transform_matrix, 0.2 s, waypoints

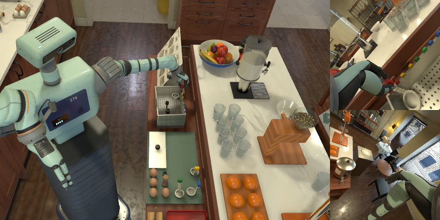R 430 -181 736, 0 0 -100, 100 0 0, 81, tips 13 -10 103, 18 89 104, 3 90 105. L -5 758 167, -3 -3 -100, -65 -76 5, 8, tips 13 -28 104, 17 -50 105, 3 -49 105. Base. Camera 880 -260 1420, -47 47 -74, 66 75 5
right matrix: 0.000 1.000 0.001 0.430 1.000 0.000 0.000 -0.181 0.000 0.001 -1.000 0.736; gripper: 0.081; thumb: 0.013 -0.010 0.103; index: 0.018 0.089 0.104; middle: 0.003 0.090 0.105
left matrix: 0.757 -0.652 -0.033 -0.005 -0.653 -0.757 -0.032 0.758 -0.004 0.046 -0.999 0.167; gripper: 0.008; thumb: 0.013 -0.028 0.104; index: 0.017 -0.050 0.105; middle: 0.003 -0.049 0.105
base: 0.000 0.000 0.000

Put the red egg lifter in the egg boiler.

left matrix: 0.757 -0.652 -0.034 -0.005 -0.653 -0.757 -0.032 0.759 -0.005 0.046 -0.999 0.167; gripper: 0.000; thumb: 0.013 -0.031 0.103; index: 0.017 -0.048 0.104; middle: 0.003 -0.048 0.104
